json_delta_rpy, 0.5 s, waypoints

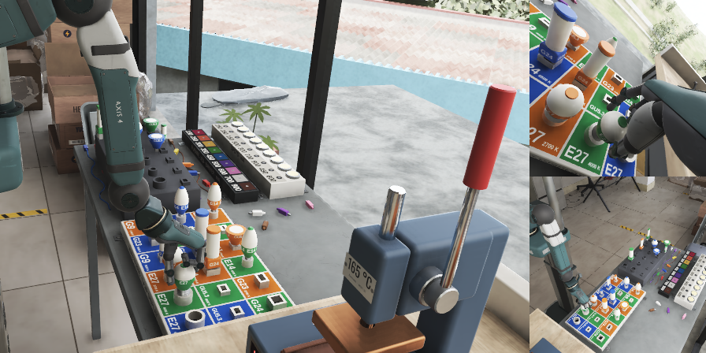R 120 495 104, 0 0 -100, 14 99 0, 28, tips -3 16 124, 33 74 125, 6 44 69. Base. Camera 1020 198 787, -81 41 -42, 41 90 10

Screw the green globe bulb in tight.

{"arm": {"position": {"x": 0.0, "y": -0.1, "z": 0.0}, "grip": 0.03, "thumb": {"thumb_x": 11.8, "thumb_y": 18.9, "thumb_z": 0.1}, "index": {"index_x": -6.6, "index_y": -19.5, "index_z": -3.8}, "middle": {"middle_x": 0.0, "middle_y": 0.0, "middle_z": 0.1}}, "base": {"forward": 0.1, "left": 0.0, "turn_left": 0.0}}
